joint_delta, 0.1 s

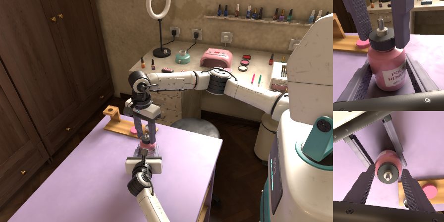R joints 93 26 -78 64 -94 103 -34, 580 -198 903, 0 0 -100, 95 -32 0, 54. L joints 51 1 -52 64 -96 41 -49, 582 -207 835, 24 -91 -34, -97 -26 0, 63. Torso joints 256. Base. Camera 274 448 1594, 25 -74 -62, -96 -28 -4

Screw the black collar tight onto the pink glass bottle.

R502501496500504498205500 L499500500500500499499495
